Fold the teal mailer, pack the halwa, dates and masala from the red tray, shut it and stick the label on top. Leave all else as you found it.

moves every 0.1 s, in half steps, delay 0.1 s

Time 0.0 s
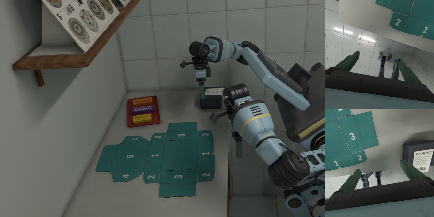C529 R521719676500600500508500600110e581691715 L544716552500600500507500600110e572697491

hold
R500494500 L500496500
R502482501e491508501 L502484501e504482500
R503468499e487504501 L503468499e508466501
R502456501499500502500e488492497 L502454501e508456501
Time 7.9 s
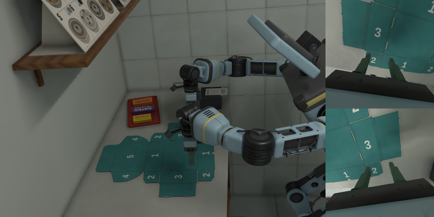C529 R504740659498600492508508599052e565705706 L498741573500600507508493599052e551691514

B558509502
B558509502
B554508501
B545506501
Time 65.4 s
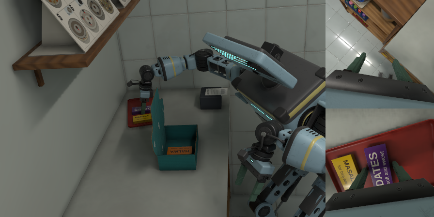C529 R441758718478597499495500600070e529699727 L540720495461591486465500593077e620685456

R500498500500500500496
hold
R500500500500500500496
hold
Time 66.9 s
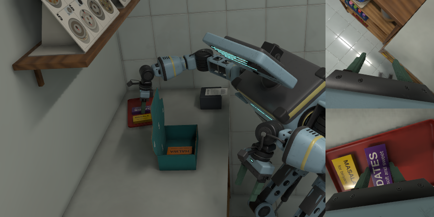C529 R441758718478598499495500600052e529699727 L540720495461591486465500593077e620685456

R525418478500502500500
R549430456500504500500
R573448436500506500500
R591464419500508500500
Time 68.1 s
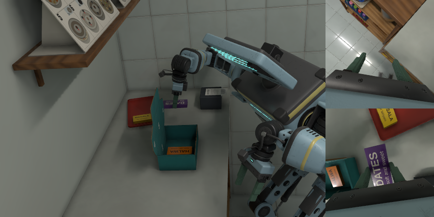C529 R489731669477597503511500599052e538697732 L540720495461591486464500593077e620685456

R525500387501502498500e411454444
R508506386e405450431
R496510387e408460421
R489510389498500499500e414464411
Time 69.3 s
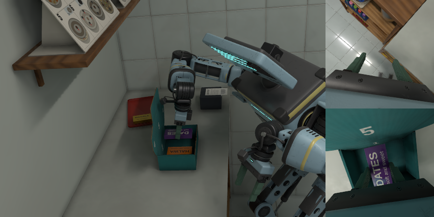C529 R487735613478597503512500599052e499682688 L540720495461591486465500593077e620685456

hold
hold
R499532502e499506502
R497564501
R497574501
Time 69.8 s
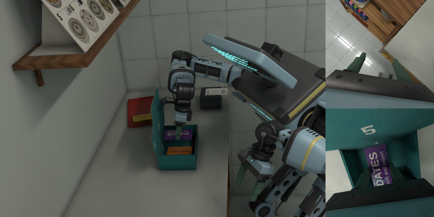C529 R487737613478597503512500599052e498683687 L540720495461591486465500593077e620685456

R498568499
R500552500
R502532501
R500518500
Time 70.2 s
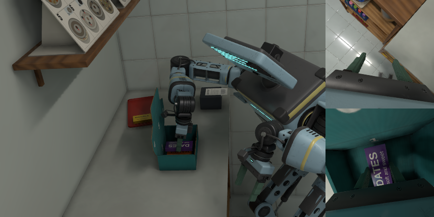C529 R486752613478597503512500599052e497690687 L540720495461591486465500593077e620685456

R500510500500500500514
R500504500
hold
hold
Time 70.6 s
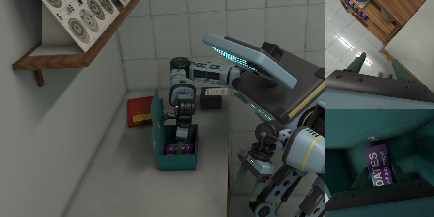C529 R487754613478597503512500599066e497691687 L540720495461591486465500593077e620685456

R500500500
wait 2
R500458500
R501416503e509454508
R506402518
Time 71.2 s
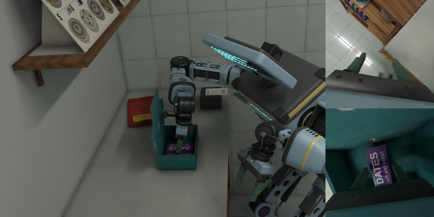C529 R486746613478597503512500599066e498687688 L540720495461591486465500593077e620685456

R509416541
R514448578
R520476611
R524488626
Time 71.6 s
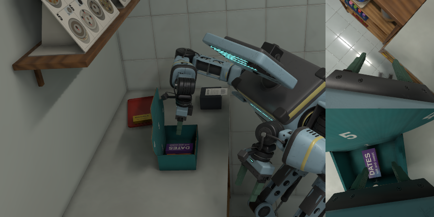C529 R489734625477597503512500599066e503683697 L540720495461591486465499594077e620685456

R524490626
R518490625
R507494625
R483500621500498500500
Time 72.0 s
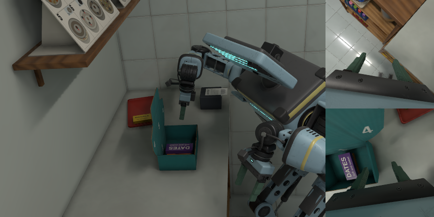C529 R494731652477597502512500599066e522690721 L540720495461591486465499594077e620685456

R454506613500494500503
R425510594502490501500
R402516576502486501500
R389520561500486500500
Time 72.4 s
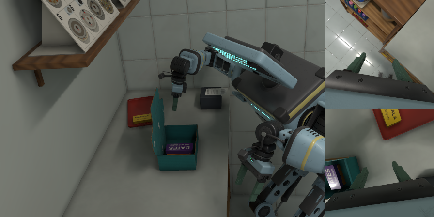C529 R483733675477597501506500600069e540698733 L540720495461591486465499593077e620685456

R383520554500488500500
R382520552502488501500
R384520548502486501503
R395520542501488503500e452484471 Le502500501
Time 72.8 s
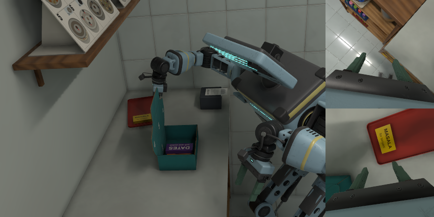C529 R459737687478598499496500600070e535697730 L540720495461591486465500593077e620685456

R411516536501490503500
R437508525501494503500
R460506513
R479502504501498503500
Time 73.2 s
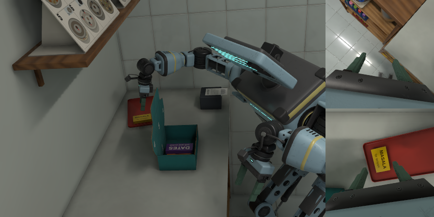C529 R443740695478598498490500599072e526695725 L540720495461591486465500593077e620685456

hold
hold
hold
R498530499500500500503
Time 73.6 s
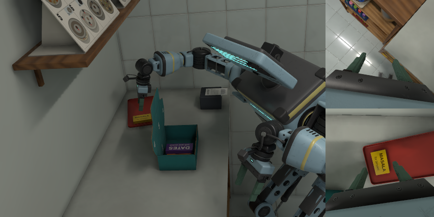C529 R441740695477597498489500599072e525694723 L540720495461591486465500593077e620685456

R498558499
R497566501
R497556501
R498544499
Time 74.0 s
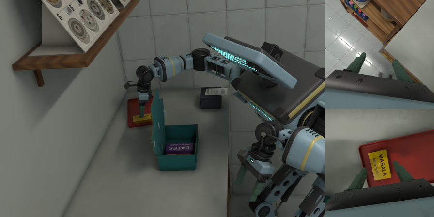C529 R441753695478597498489500599075e524697723 L540720495461591486465500593077e620685456

R500534500
R500524500
R500514500
hold
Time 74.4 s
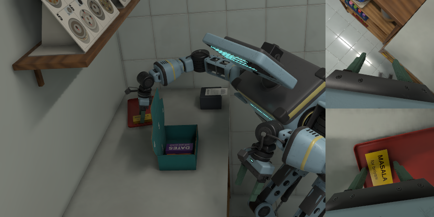C529 R440758695477597498489500599075e524698723 L540720495461591486465500593077e620685456

R500502500
R500500500500500500496
hold
hold
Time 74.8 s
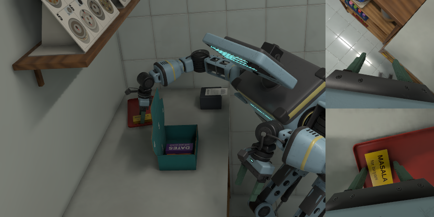C529 R441758695477597498489500599071e524698723 L540720495461591486465500593077e620685456

R500500500500500500496
hold
R500500500500500500496
hold
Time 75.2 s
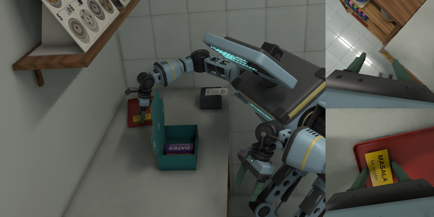C529 R441758695477597498489500599063e524698723 L540720495461591486465500593077e620685456

R500500500500500500496
hold
R500500500500500500496
hold
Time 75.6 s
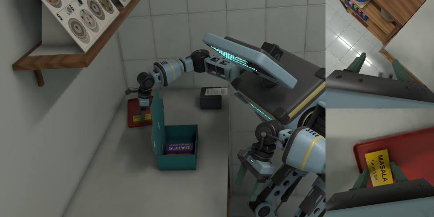C529 R441758695477597498489500599057e524698723 L540720495461591486465500593077e620685456

R500500500500500500496
hold
R500500500500500500496
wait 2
R500464500
R505428498
R530416487500504500500
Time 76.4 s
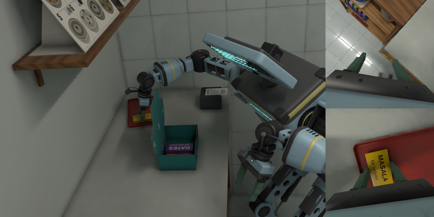C529 R440753695477597498489500599056e525697724 L540720495461591486465500593077e620685456

R561426474500508500500
R591444461500510500500
R612460452499514497500
R621468447499516497500
